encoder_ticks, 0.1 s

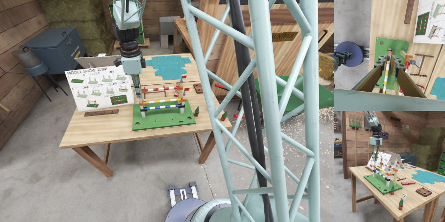R joints -33 31 104 0 44 113, 649 402 244, 0 0 -100, 99 17 0, 13. Torso joints 146. Base. Camera 59 213 754, 66 2 -75, 4 -100 0
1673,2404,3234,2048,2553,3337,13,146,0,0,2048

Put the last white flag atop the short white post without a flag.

1671,2405,3236,2046,2550,3339,7,146,0,0,2048
